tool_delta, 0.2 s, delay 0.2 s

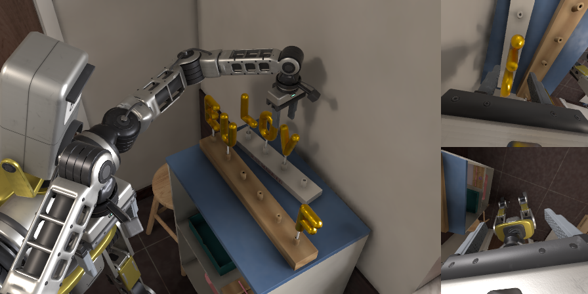R -194 693 421, 0 100 0, -48 0 -88, 110. L 186 907 969, 1 100 -1, -79 0 -61, 52. Base. Camera 1144, 0 73 69, 100 0 0

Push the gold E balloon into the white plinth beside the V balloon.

R499500500 L417543483500499505500 B500500500
